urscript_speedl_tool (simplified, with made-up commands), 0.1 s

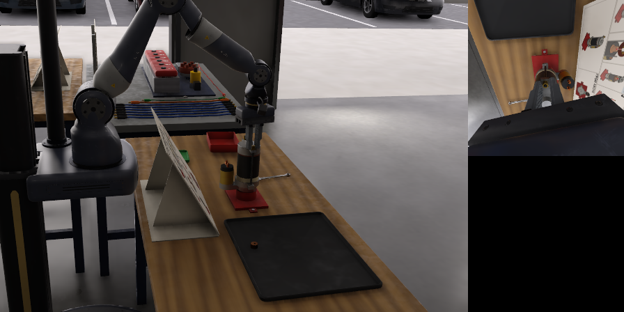R 84 573 1565, -1 100 0, -89 -1 -46, 17. Base. Camera 783, 2 36 93, 100 -4 0

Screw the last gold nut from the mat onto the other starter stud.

speedl(in_tool([0.000, -0.004, -0.002, 0.03, -0.03, -0.02]), a=5)
rq_move(254)
set_base([0.000, 0.000, 0.00])
